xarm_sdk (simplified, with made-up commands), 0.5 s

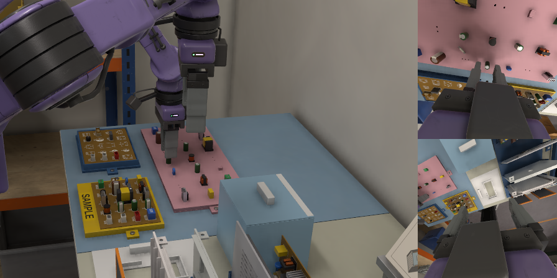R 413 -240 1115, 0 0 -100, -28 -96 0, 94. L 501 145 847, 0 0 -100, -9 -100 0, 30. Base. Camera 106 -1045 1484, 35 83 -44, 93 -36 4
right.set_servo_cartesian([412.8, -240.1, 1115.2, 180.0, 0.0, -16.2])
right.set_gripper_position(850)
left.set_servo_cartesian([501.1, 144.5, 847.3, -179.8, -0.2, -5.3])
left.set_gripper_position(272)
base.move(0.0, 0.0, 0.0)

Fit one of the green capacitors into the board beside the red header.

left.set_servo_cartesian([500.4, 144.1, 832.5, -179.8, -0.1, -5.2])
base.move(0.1, 0.0, 0.0)
